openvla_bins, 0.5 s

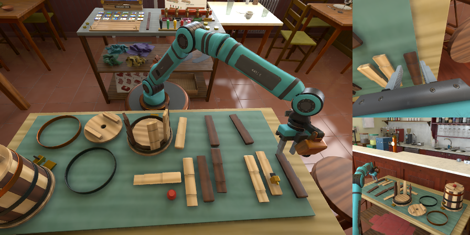R 452 139 682, -1 87 50, 100 -3 6, 46. Base. Camera 661, 3 -64 -76

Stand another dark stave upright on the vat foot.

127 141 143 128 128 128 106 128 128 128
